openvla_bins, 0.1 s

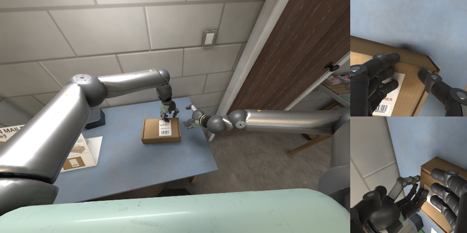R 77 -6 678, -39 -17 91, 8 97 21, 65, tips 0 -42 145, 23 41 147, 0 41 146, -23 40 147. L -30 3 773, 11 58 81, 95 -29 8, 34, tips 0 23 145, 23 -21 147, 0 -29 147, -23 -22 147. Base. Head -3 52. Camera 706, 0 -61 -79

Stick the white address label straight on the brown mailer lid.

128 128 128 128 128 128 133 128 128 128 128 128 128 128 128 128 128 128 128 129 135 123 128 128 128 56 128 128 128 128 128 128 128 129 128 128 128 128 128 128 128 128 128
